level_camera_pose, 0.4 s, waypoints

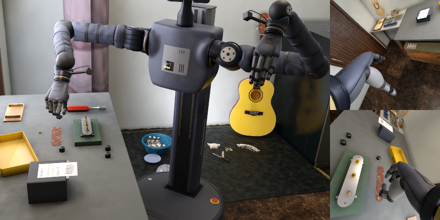R -362 668 1405, 1 100 1, -14 1 -99, 9, tips 17 30 106, 18 65 108, 7 43 74, -10 40 66, -21 39 60. L 325 394 1217, 0 100 0, 45 0 89, 96, tips 15 12 123, 21 -106 124, 4 -106 125, -13 -107 122, -28 -104 102. Camera 740, 2 40 92, 100 -6 0
R410667601501600501486501401009t500500500i500500500m500500500r500500500l500500500 L581598554500600500545500589096t500500500i500500500m500500500r500500500l500500500

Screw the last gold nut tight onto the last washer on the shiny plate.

R399667600500600501534501406009i499500500
